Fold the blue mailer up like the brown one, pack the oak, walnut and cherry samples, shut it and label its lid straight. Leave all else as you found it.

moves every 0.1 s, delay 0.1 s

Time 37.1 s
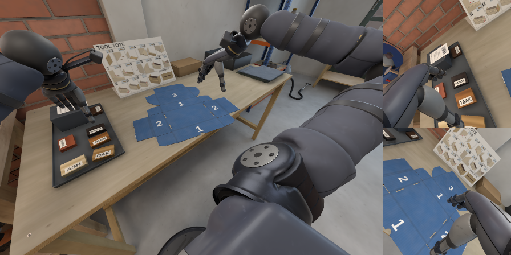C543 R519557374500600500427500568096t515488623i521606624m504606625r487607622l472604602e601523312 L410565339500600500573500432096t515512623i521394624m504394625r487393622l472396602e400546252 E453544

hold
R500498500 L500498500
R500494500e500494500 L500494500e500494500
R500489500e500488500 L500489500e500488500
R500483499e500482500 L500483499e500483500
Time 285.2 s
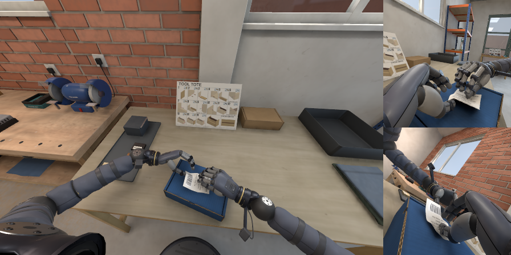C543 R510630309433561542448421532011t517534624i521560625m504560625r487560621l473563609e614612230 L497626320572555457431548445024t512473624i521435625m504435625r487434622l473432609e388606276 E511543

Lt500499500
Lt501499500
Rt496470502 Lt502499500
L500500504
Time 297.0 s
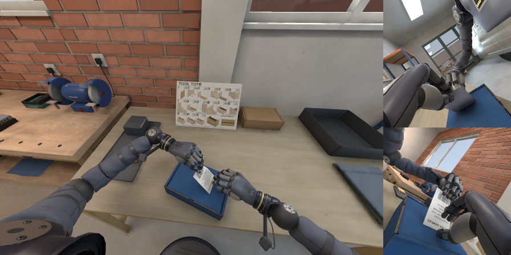C543 R525626305436562545450421535026t515519626i521560625m504560625r487560621l473563609e621604218 L504614314563568463441573534000t515460625i520450626m504450626r487453622l473451609e405612290 E511543

R501492499t500510499 L488515505495500490500
Rt500513498 L488515505496500491500
R500500500t500512498 L490517505496500491500
L491518504496500491500
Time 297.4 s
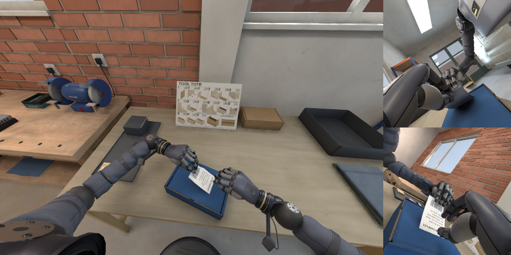C543 R525624305436562545449421535015t515530625i521560625m504560625r487560621l473563609e622603218 L500620316572556459452583528000t515460625i520450626m504450626r487453622l473451609e407616285 E511543

L493516503496500493500
L495514502497500495500
L496513502498500496500
L497512502499500497500
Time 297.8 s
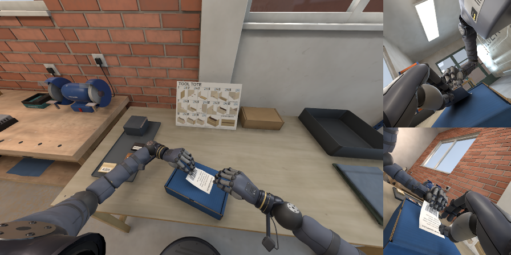C543 R525624305436562545449421535013t515533624i521560625m504560625r487560621l473563609e622603218 L497626317577547457460588524000t515460625i520450626m504450626r487453622l473451609e409619283 E511543

L498507501
hold
hold
R494501504 Lt501479491i499512495
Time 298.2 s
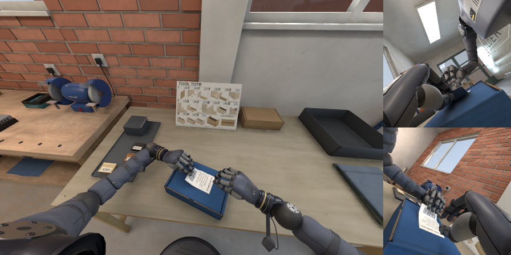C543 R525624305436562545450421535013t515533624i521560625m504560625r487560621l473563609e622603218 L497628318578546457461589524000t515460625i520450626m504450626r487452622l473451609e410619283 E511543

R488502508
R485503510
R486505509
R489509507
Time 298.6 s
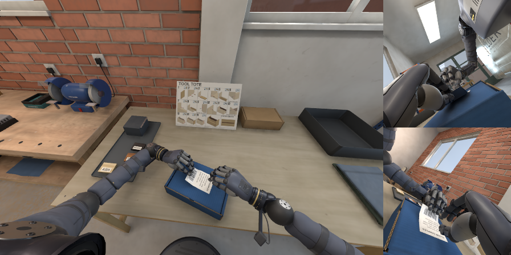C543 R520625308436562545450421535013t515533624i521560625m504560625r487560621l473563609e619606224 L497628318577546457461589524000t514460625i519451625m504450625r487452622l473451609e410619283 E511543

R493513504
R496512501
R499508500 L500500500500500499500
R500507500 Li500510496
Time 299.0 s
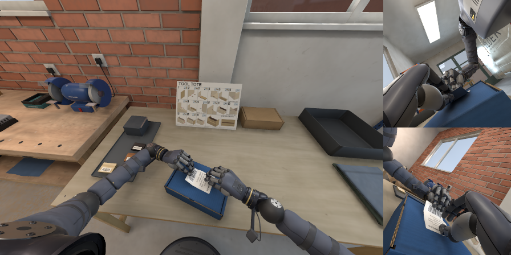C543 R518630309436562545450421535011t515534624i521560625m504560625r487560621l473563609e616610225 L497628318578546457461589524000t514460625i519451625m504450625r487452622l473451609e410619283 E511543

R500507500
hold
R500504501t500494502
Rt500492502
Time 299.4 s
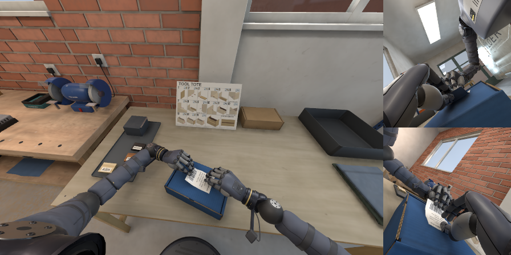C543 R518631309436561545450421535006t515539623i521560625m504560625r487560621l473563609e616610224 L497628318578545457461589524000t514460625i519451625m504450625r487452622l473451609e410620283 E511543

R500502501t500490503
R499496501t500489503
R498491501t500488503
R495489503t500490502
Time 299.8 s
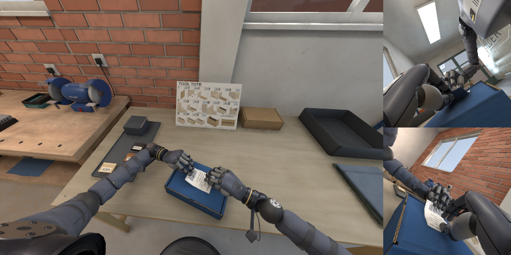C543 R517629309436562545449421535013t515533625i521560625m504560625r487560621l473563609e617609225 L497628318578545457461589524000t514460625i519451625m504450625r487452622l473451609e410620283 E511543

R492491504
R489494505t500502499
R487498506t500505499
R489504505t500506499
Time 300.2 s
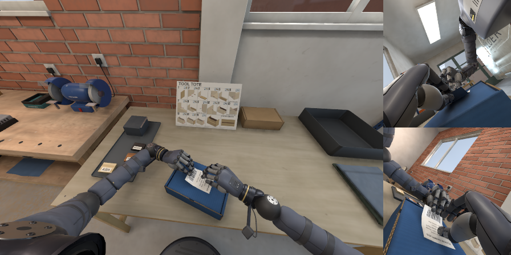C543 R513627312436562545449421535016t515530625i521560625m504560625r487560621l473563609e616609231 L497628318578545457461589524000t514460625i519451625m504450625r487452622l473451609e410620283 E511543

R493509503
R496509501
R499507501
R500507501
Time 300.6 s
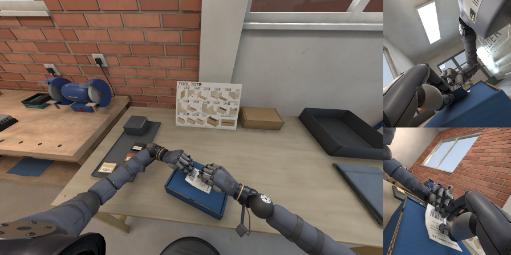C543 R511630313436562545450421535009t516536624i521560625m504560625r487560621l473563609e614612232 L497628318578545457461589524000t514461625i519451625m504450625r487452622l473451609e410620283 E511543

R500507501t499496500 L500500500
Rt499494501
Rt498491502
Rt498490503
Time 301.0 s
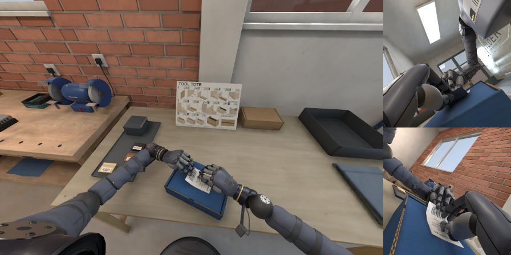C543 R511631313436561545450421535006t516540622i521560625m504560625r487560621l473563609e613613231 L497628318578546457461589524000t514461625i519451625m504450625r487452622l473451609e410620283 E511543

Rt498488503
Rt498487503
Rt498486503
Rt498485503 Lt501483494i500507498m501504498
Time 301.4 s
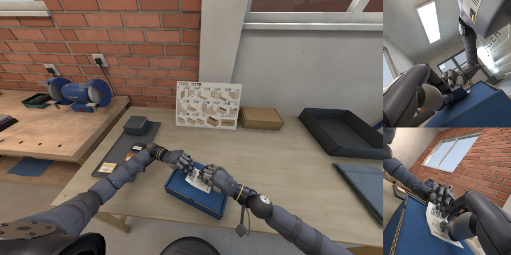C543 R511631313435561545450421535007t516539623i521560625m504560625r487560621l473563609e613613231 L497628318578546457461589524000t514461625i519451625m504451625r487452622l473451609e410620283 E511543

Rt498484503 L500499500t500494498i500502499m500502499
R500504500t497483503 L501497500t500501500i500499500m500499500r500499500l500499500
Rt497483504 L501497500t500503500i500498500m500498500r500498500l500497500
Rt497482504 L500497500t500503500i499497501m500497500r500496500l500496500
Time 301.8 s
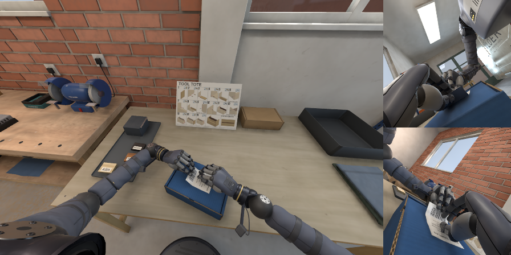C543 R511631313435561546450421535008t515538623i521560625m504560625r487560621l473563609e613613231 L498627317578545457462589524000t514463625i519449625m504449625r487451622l473450609e410620283 E511543

Rt498481504 L500497500t500503500i499496501m500495500r500495500l500495500
Rt498481503 Lt501506499i500489501m500490500r501492499l499492500
Rt498480503 L498499502t501505499i501489501r501492499l500494500
Rt498479503 L496499503t502504498i502492500r500492500l500493500
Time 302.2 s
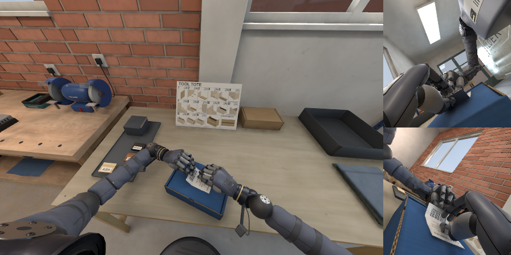C543 R511630313435561546450421535009t515537624i521560625m504560625r487560621l473563609e613613231 L497627317578545457462589524016t514472625i519440627m504441625r488443621l472442609e410619283 E511543

L495499503i502499499l500494500
Rt498478503 L493499504
Rt498477502 L491498505t502496499
L491498505t501495499
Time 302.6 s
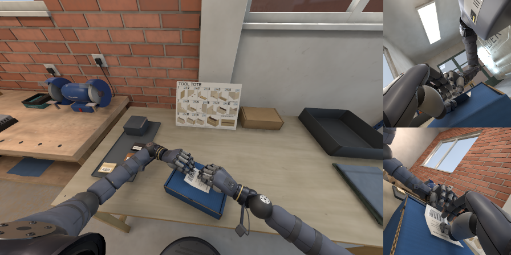C543 R510630313435561546450421535009t515536624i521560625m504560625r487560621l473563609e613613231 L496627318578545456462589524021t515475624i521439626m504438626r487439622l473436609e409619283 E511543

Rt498476502 L491498505t501493499
L491498505t501492499
Rt497476503 L492498505t501492499
Lt501492499
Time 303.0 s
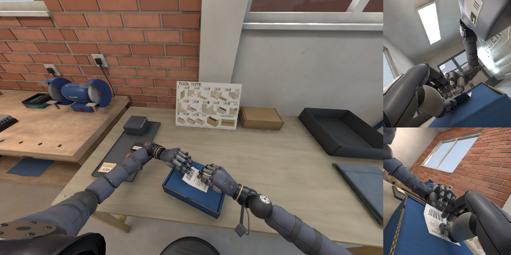C543 R510630313435561546450421535011t516535623i521560625m504560625r487560621l473563609e613613231 L493627319578545456462589524019t515473625i521439626m504438626r487439622l472436609e408618284 E511543

Rt497476503 Lt501492498
L497498502
Rt497476503 L497498502t500494498
L495498503
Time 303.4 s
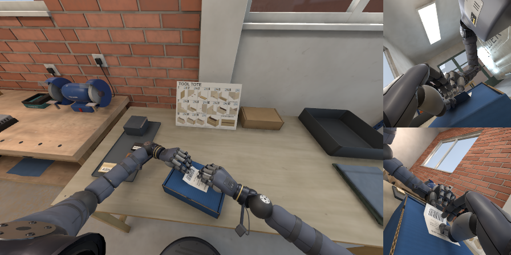C543 R510630313435561546450421535011t515534624i521560625m504560625r487560621l473563609e613613231 L493626320578545457462589524013t516467623i521439626m504438626r487439622l472436609e408618284 E511543

L494499504t499500501
L494500504
L493500504e500500500
hold
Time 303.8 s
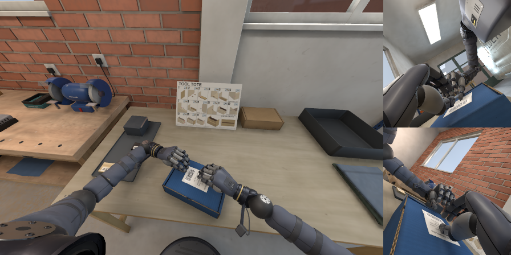C543 R511630313435561546450421535011t515534625i521560625m504560625r487560621l473563609e613613231 L490626321578545457462589524013t515467624i521439626m504438626r487439622l472436609e407617284 E511543

Rt497475502 L499500501t500501500
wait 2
Rt498475501
hold
L501500502
hold
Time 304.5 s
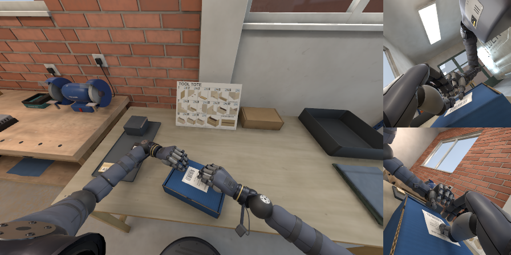C543 R511630313435561546450421535012t515534623i521560625m504560625r487560621l473563609e613613231 L490626321578545457462589524014t515468624i521439626m504438626r487439622l472436609e408618284 E511543

hold
hold
R503497499t498476503
R506487497 L502500500500499501500t500499500i500501500m500501500r500501500l500501500
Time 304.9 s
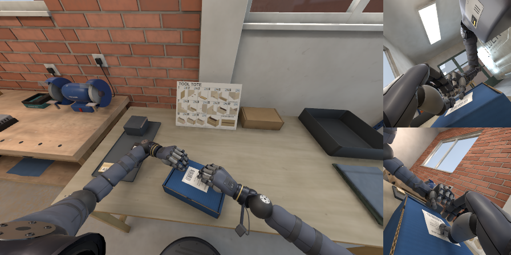C543 R511629312435561546450421535016t515530624i521560625m504560625r487560621l473563609e614612232 L490626321578545457462589524014t515468624i521439626m504438626r487439622l472436609e408618284 E511543

R513487494 L508498497501494505500
R518492491t499490501 L514496494503488509500
R522496489t499498500 L518495491503485511500
R523498488t500504500e506493473 L519496490503486510500
